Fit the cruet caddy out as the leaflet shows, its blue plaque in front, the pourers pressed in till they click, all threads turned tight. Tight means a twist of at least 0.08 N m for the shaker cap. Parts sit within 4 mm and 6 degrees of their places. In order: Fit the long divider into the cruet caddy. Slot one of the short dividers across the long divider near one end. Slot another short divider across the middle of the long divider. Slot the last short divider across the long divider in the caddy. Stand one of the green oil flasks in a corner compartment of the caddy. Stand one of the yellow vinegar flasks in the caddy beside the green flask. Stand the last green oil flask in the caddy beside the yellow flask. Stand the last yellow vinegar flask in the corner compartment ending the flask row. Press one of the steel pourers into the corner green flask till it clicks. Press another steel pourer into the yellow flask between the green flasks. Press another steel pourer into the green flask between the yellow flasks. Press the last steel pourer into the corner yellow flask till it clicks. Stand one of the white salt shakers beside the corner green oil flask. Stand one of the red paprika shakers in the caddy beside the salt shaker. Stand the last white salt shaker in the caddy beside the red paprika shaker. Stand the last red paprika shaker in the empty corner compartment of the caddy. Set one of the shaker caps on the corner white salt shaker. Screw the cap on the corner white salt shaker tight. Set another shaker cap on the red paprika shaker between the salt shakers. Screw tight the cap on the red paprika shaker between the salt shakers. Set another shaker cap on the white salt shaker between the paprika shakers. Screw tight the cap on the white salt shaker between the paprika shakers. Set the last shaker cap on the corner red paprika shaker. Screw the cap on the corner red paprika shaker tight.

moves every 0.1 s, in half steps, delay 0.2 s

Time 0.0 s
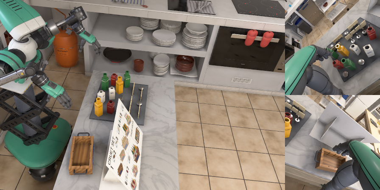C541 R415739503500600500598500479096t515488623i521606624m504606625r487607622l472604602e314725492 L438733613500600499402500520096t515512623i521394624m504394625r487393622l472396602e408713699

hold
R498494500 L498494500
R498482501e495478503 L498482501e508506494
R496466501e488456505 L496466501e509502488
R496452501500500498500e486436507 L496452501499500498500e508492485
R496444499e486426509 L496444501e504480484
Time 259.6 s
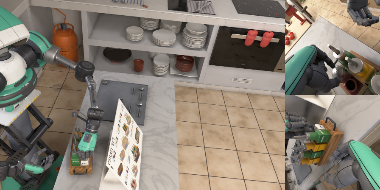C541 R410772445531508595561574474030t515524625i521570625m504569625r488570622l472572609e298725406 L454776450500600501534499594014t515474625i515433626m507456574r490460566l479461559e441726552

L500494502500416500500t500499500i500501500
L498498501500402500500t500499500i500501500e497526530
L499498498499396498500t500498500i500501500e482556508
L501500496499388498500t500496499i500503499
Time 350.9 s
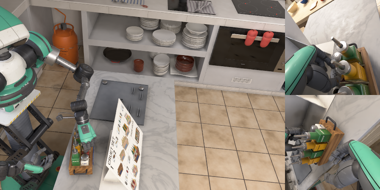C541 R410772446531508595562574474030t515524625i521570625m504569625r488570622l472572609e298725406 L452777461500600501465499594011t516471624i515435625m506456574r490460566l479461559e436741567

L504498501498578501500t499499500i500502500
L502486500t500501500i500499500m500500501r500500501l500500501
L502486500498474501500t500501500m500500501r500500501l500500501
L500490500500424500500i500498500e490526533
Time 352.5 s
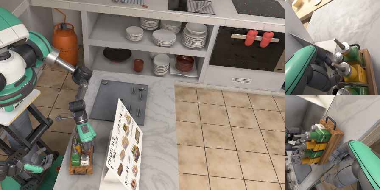C541 R409772446531508595562574474030t515524625i521570625m504569625r488570622l472572609e298725406 L452776461500600501457499590007t515469623i515437625m506456574r490460565l478461559e435743566

L502506500498594501500t499503501
L502506500496552501500
Lt499500501
Lt499499500
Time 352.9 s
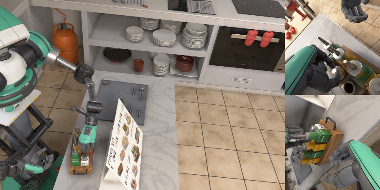C541 R410772446531508595561574474030t515524625i521570625m504569625r488570622l472572609e298725406 L453777461500600501530499595013t516474624i515434625m506456574r490460566l478461560e437738562

Lt499498500
hold
L500504498t499500500i500499500
L500494498
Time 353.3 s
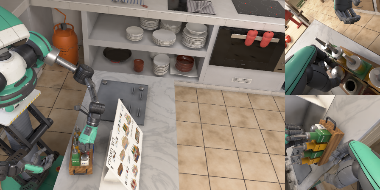C541 R410772446531508595561574474030t515524625i521570625m504569625r488570622l472572609e298725406 L453777461501600500537500593013t515474625i515434625m506456574r490460566l478461560e437738561

L502484499502494500500i500498500
L502484500502456500500
L500492500500414500500t500500499i500499500
L498498501498390500500
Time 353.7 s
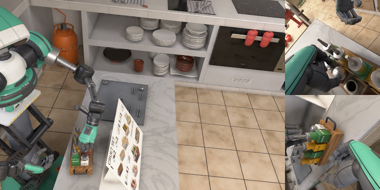C541 R410772446531508595561574474030t515524625i521570625m504569625r488570622l472572609e298725406 L453775461500600501534499594014t515474625i515433625m506456574r490460566l478461560e437738561

L498498500499386498500t501498500i500502500
L498498500500384498500t501495499i500504499
L499498498500382498500t500499500i499501500
L499506496499414498500t500497499i500503499
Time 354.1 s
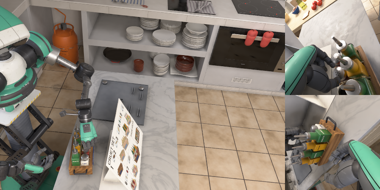C541 R410772446531508595561574474030t515524625i521570625m504569625r488570622l472572609e298725406 L453775461500600501462499592013t515473624i515433625m506456574r490460566l478461560e437740567

L500518498499462498500t500501500i500499500
L500520502502528500500t500498500i500503500
L499512504502582500500t501495499i501506499m500500498r500500498l501500498
L501512504502612500500m500500497r500500497l501500497
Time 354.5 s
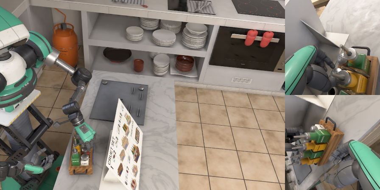C541 R410772445531508595561574474030t515524625i521570625m504569625r488570622l472572609e298725406 L453776461500600499425501566010t515470624i515435625m506456574r490460566l478461560e434745562

L503512503500618500500t500503501i500498500m500500501r500500501l501500500e522466522
L506512501500616502500t499504502i499496501m500500502r500500502l500500501e521464497
L506512501500614502500t498505502r500500502
L504508499497592503500
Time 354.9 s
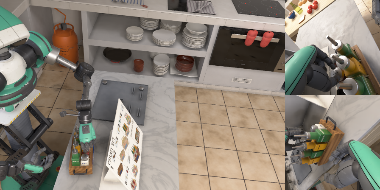C541 R410772446531508595562574474030t515524625i521570625m504569625r488570622l472572609e298725406 L452776461501600501488499599007t516469623i516437625m506456573r490460565l479461558e437740567

L502506500498550501500
L500506500
Lt497501500
L500506500500502502500
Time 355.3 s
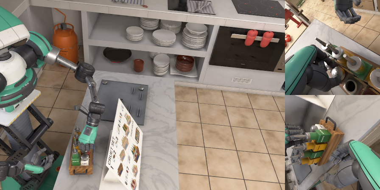C541 R410772446531508595561574474030t515524625i521570625m504569625r488570622l472572609e298725406 L453777461501600500537499593013t516473625i515434626m506456575r490460566l479461559e439736561

Lt497500500
hold
Lt499499499
L502506500i499501500
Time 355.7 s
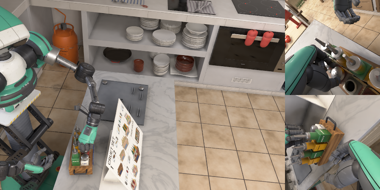C541 R410772446531508595561574474030t515524625i521570625m504569625r488570622l472572609e298725406 L452777461500600500537500593013t514473625i515434626m506456575r490460566l479461559e439736561

L502504500t499501499i499499499
L502494499500500500500
L502484499500492500500i500498500
L500484498500456500500t500501500
L500492500500416500500t501500500i500499500e491522539
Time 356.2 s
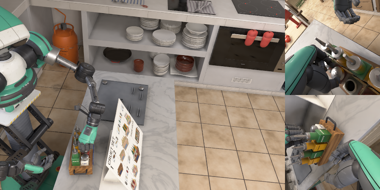C541 R410772446531508595561574474030t515524625i521570625m504569625r488570622l472572609e298725406 L453776461500600501537499593014t514474624i515433625m506456575r490460566l479461559e439736561

L498498501500390498500i500501500e486532534
L498498500499384498500i500502500
L499498498499382498500t501498500
L500498498498384500500t501493499i501507498m500500498r500500498l500500499
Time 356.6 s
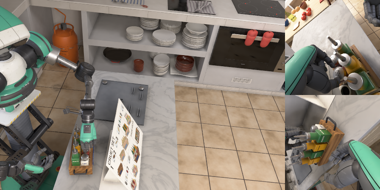C541 R410772446531508595561574474030t515524625i521570625m504569625r488570622l472572609e298725406 L453775461500600501481499598015t514474624i515433625m506456575r490460566l479461559e438739567

L500506498500416498500t500498501i500501500m499500500r500499500l500500501
L498520500500460498500t500497499i500504499m500500499r500500499l501500500
L500528500502490499500t500502501i500497501m500500501r500500501l500500501
L500526502
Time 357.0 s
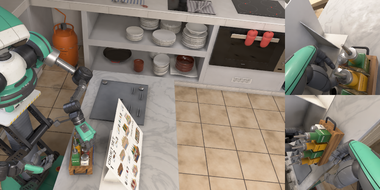C541 R410772446531508595561574474030t515524625i521570625m504569625r488570622l472572609e298725406 L453776461500600500424500566009t515470624i515436625m506456574r490460565l479461559e435743562

L501526502
Li499500500
hold
hold
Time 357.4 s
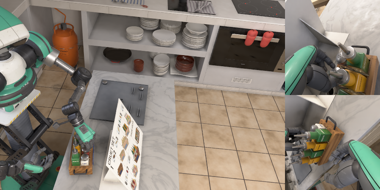C541 R409772446531508595562574474030t515524625i521570625m504569625r488570622l472572609e298725406 L452777461500600499424501564011t514472624i516434625m506456574r490460566l478461560e434745561

Lt502500501
hold
Lt503500501
hold
L503522503502510500500
L503524503502524500500
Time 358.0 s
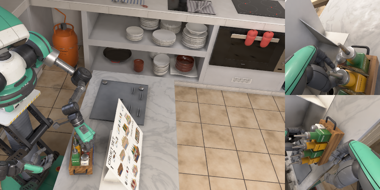C541 R409772446531508595562574474030t515524625i521570625m504569625r488570622l472572609e298725406 L452777461500600500424500565011t514472624i515435625m506456574r490460566l478461560e434745561

L503524503502536500500
L503526503501540502500
L505526503500542502500
L505526503500542500500i500500501
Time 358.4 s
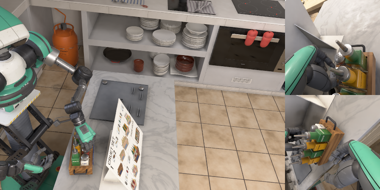C541 R409772446531508595562574474030t515524625i521570625m504569625r488570622l472572609e298725406 L452777461500600500436500577011t516472624i515434625m506456574r490460566l478461560e434744563

L505526503500542500500e506490520
L504528501502540500500
L506528501502540500500t499500501
L505528503502542500500t498499500i500500499
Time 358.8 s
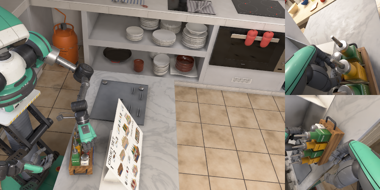C541 R409772446531508595562574474030t515524625i521570625m504569625r488570622l472572609e298725406 L452777461500600499459501591011t517472625i515434626m506456574r490460566l478461560e436741567

L505528503501542502500
L506528501500542502500t497499500
L506526501500542500500i500501500
L506526501500542500500t498497499i500504499l501500499
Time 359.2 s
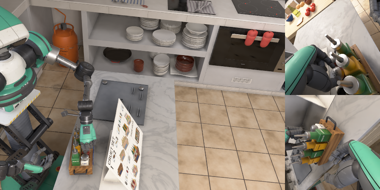C541 R409772446531508595562574474030t515524625i521570625m504569625r488570622l472572609e298725406 L452777461500600500486500599012t517472624i515434625m506456574r490460566l478461560e437739567

L506526501500542500500t499494498i501508498m500500497r500500498l501500498
L506526499500542502500r500500497l501500497
L506526499500542502500m500500497r500500497
L506524501501540502500t497494500m500500497r500500497l500500498
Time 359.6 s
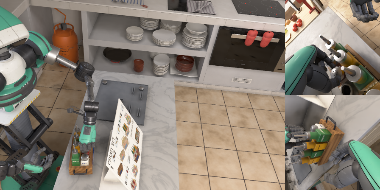C541 R409772446531508595562574474030t515524625i521570625m504569625r488570622l472572609e298725406 L452777461501600500514500599011t518472623i515435625m506456573r490460565l479461558e438737565

L504524501500532500500i501506499m500500497r500499498
hold
hold
L504522501
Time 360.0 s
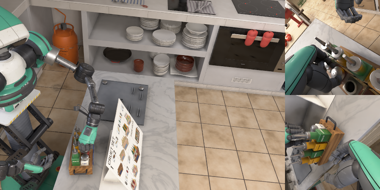C541 R409772446531508595562574474030t515524625i521570625m504569625r488570622l472572609e298725406 L453777461501600500536500593011t520471623i515435625m506456569r490459562l479461556e438736561

L502502500t498498500i500503500
L500484500502494500500t500501500i500501500
L500482500502456500500t500501500i500501500
L500488500500416500500i500499500m500500501e493518539
L497496503498390500500t498500500i500498500m500500502r500500502l500500502e487530536
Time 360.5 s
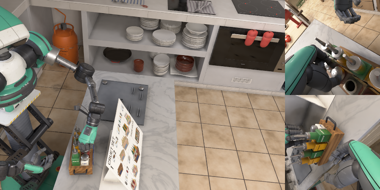C541 R410772446531508595561574474030t515524625i521570625m504569625r488570622l472572609e298725406 L453776461501600501536499593010t519471624i515435625m506456569r490459562l479461556e438736561

L498496501498384500500t496501501i499500500m500500506r500501505l500500504
L498498500499382498500t496500500i500504499m500500505r500501504l500500503
L501500496500384498500t497501501i500501500
L501506496500416498500t499500500
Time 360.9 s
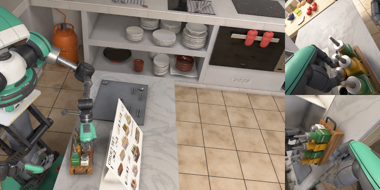C541 R410772446531508595561574474030t515524625i521570625m504569625r488570622l472572609e298725406 L453775462500600501471499596011t518472624i515434625m507456571r490460564l479461558e437740567

L499518498500460498500
L500526502
L500526502
L501522502
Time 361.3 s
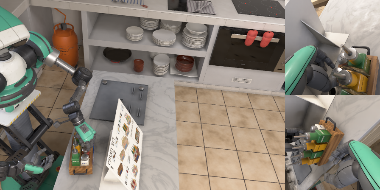C541 R410772445531508595561574474030t515524625i521570625m504569625r488570622l472572609e298725406 L453776461500600500424500565011t515472624i515435625m507456574r490460566l479461559e434744562

Lt500501501
Lt500498500i500506499m500500499r500500499
Lt501495499i501508498m500500497r500500497l500500498
Lt501494499
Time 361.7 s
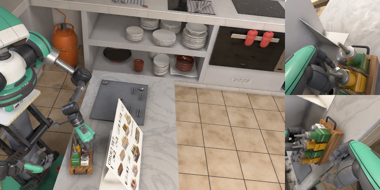C541 R409772446531508595562574474030t515524625i521570625m504569625r488570622l472572609e298725406 L452777461501600499424501565011t515472624i515434626m507456574r490460566l479461559e433745561

L501520502501506502500m500500497r500500497l501500497
L501522502501520502500m500500497r500500497
L503522503502532500500m500500497l501499498
L503524503502540500500m500500497r499499498l500500498
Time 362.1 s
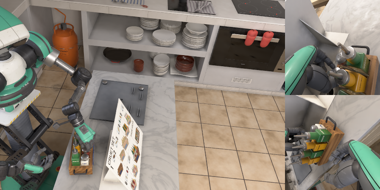C541 R410772446531508595562574474030t515524625i521570625m504569625r488570622l472572609e298725406 L452777461500600500424501566011t515472624i515436625m507456571r491460563l479461557e434745562

L503524503502542500500m500500497l500499498
L503526505501542502500
L503526503501542502500r500499499
L505526503502542500500
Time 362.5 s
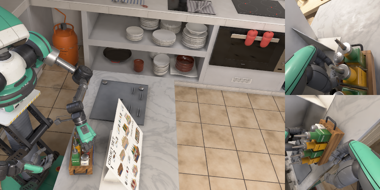C541 R409772446531508595562574474030t515524625i521570625m504569625r488570622l472572609e298725406 L452777461501600500442501582010t518472624i515436625m507456568r490460560l479460555e435743565

L505526503502542500500m500500501r500499500
L503526503502542500500e506490510
L505526503502542500500
L505526503502542500500
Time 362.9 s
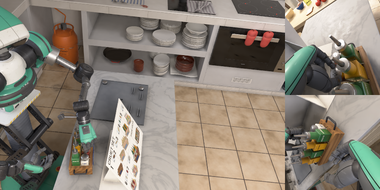C541 R409772446531508595562574474030t515524625i521570625m504569625r488570622l472572609e298725406 L452777461500600500467501594010t520472624i515436625m507456567r490459559l479459554e436741567

L505526503501538502500
L505526503501528502500
L505526503502520500500
L505526503502516500500
